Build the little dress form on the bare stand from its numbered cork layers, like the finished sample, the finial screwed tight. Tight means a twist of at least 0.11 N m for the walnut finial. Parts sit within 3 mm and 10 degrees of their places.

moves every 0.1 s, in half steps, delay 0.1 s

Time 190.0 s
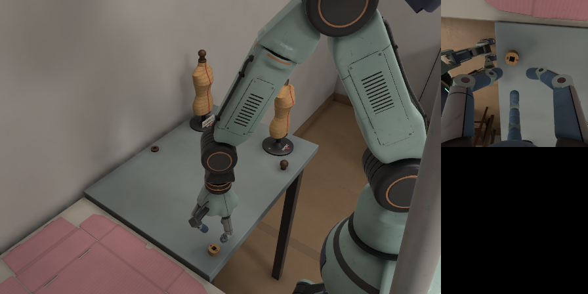C538 R498675388501600501453499588045t500469647i526515646m474515646e543536389

R491514482498494502500
R497504495
hold
hold
R500518500
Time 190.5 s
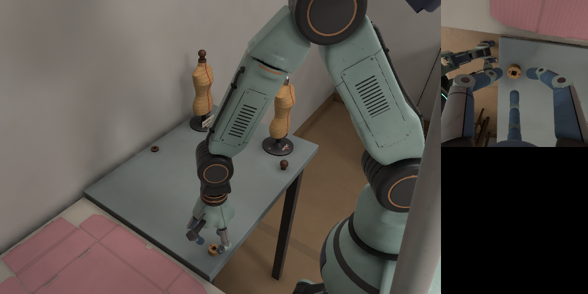C538 R496678384500600500450500587045t500469647i526515646m474515646e538539387

R502534500
R500536500
R500532500
R500520500
hold
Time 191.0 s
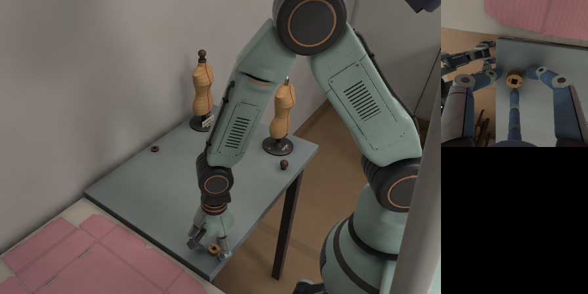C538 R497686384500600500450500587045t500469647i526515646m474515646e532543388

hold
Rt500505500i496498500m503498500
hold
Rt500505500i496498500
Rt500505500i496498500m503498500
Rt500505500i497498500m503498500
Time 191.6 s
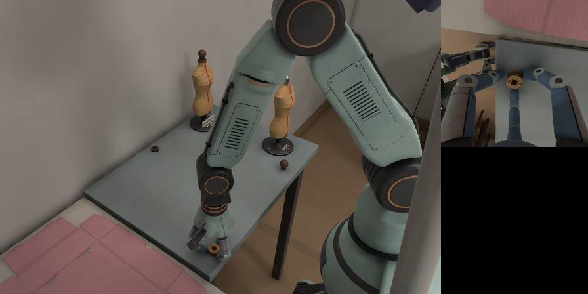C538 R497686384500600499450501587037t500473647i522513646m476513646e532543388

Rt500505500i496498501m503498501
Rt500505500i496497500m503498500
Rt500505500i496497500m504498500
Rt500505500i495497500m505498500
Rt500501500i499499500m500501500
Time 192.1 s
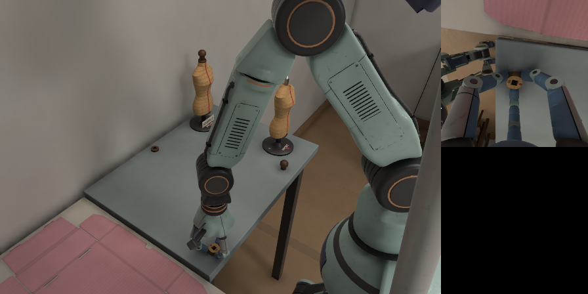C538 R496686384500600499450500587026t500480647i518511647m480511647e532543388

Rt500504498i495497497m504498498
Rt500507496i491495495m508495496
Rt500509496i488493494m511493495
Ri489494495m511494495
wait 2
R502490502500502500500
